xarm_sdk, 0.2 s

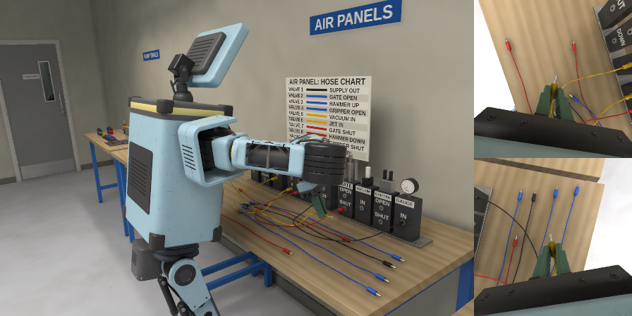R 305 -381 1012, 15 -34 -93, -89 -45 2, 12. L 314 242 1019, 22 32 -92, 86 -51 3, 12. Base. Camera -471 -1133 1471, 51 82 -24, 84 -54 -5
right.set_servo_cartesian([304.6, -380.9, 1012.4, 179.0, -21.9, -63.1])
right.set_gripper_position(90)
left.set_servo_cartesian([314.3, 241.9, 1018.7, 178.2, -22.7, 60.0])
left.set_gripper_position(90)
base.move(0.0, 0.0, 0.0)

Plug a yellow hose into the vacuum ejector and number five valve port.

right.set_servo_cartesian([330.0, -368.2, 1013.4, 179.0, -21.9, -54.1])
right.set_gripper_position(0)
left.set_servo_cartesian([333.6, 193.6, 1019.7, 176.7, -22.4, 52.1])
left.set_gripper_position(2)
